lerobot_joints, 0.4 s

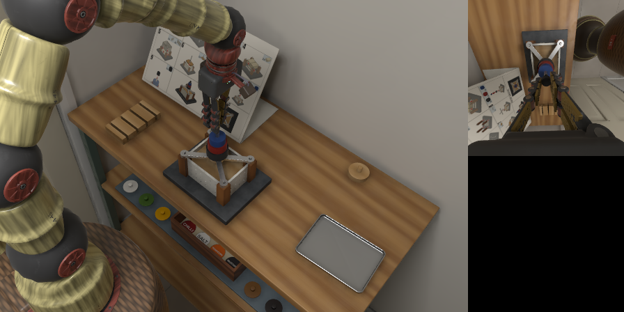R joints -6 -2 33 100 6 49 -89, 513 73 241, 0 8 -100, -100 -2 0, 20. Torso joints 289. Base. Camera -51 -472 1081, 47 41 -78, 68 -73 3
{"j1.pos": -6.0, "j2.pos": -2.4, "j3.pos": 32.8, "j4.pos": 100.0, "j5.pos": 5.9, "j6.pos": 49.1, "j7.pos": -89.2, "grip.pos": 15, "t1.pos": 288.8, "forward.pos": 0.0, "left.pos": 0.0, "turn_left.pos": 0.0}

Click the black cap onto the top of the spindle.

{"j1.pos": -5.5, "j2.pos": -2.2, "j3.pos": 33.1, "j4.pos": 100.3, "j5.pos": 5.3, "j6.pos": 48.5, "j7.pos": -89.5, "grip.pos": 7, "t1.pos": 288.7, "forward.pos": 0.0, "left.pos": 0.0, "turn_left.pos": 0.0}
